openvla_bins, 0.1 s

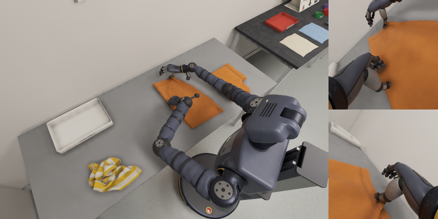R 5 -262 1291, -61 38 69, -79 -35 -50, 62, tips 15 8 125, 21 85 126, 4 85 125, -12 87 121, -27 86 110. L 86 -24 1182, -1 51 86, 54 72 -43, 49, tips 15 -15 124, 21 -78 126, 4 -78 125, -13 -73 122, -28 -74 109. Base. Camera 1817, 0 -52 -86

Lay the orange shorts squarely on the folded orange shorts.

131 126 130 128 128 128 165 128 128 128 128 128 128 128 128 128 128 128 128 128 128 128 128 128 128 128 128 128 126 128 128 128 128 128 128 128 128 128 128 128 128 128 128 128 128 128 128
